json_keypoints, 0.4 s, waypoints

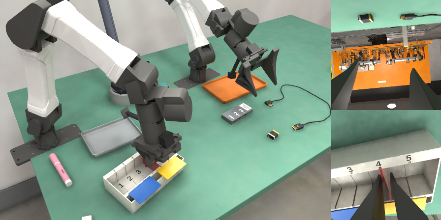R 329 -116 35, 25 4 -97, -16 99 0, 14. L 351 302 113, 90 -3 -44, 16 95 27, 75. Camera 746 -393 598, -62 48 -62, 61 79 1
{"right": {"points": [299.8, -120.6, 151.4, 332.0, -132.6, 35.1, 326.7, -99.0, 35.2]}, "left": {"points": [243.7, 305.8, 165.4, 359.1, 347.4, 125.4, 343.6, 257.2, 99.7]}}

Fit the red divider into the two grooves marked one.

{"right": {"points": [299.8, -120.6, 151.4, 331.4, -128.6, 35.1, 327.4, -103.0, 35.2]}}
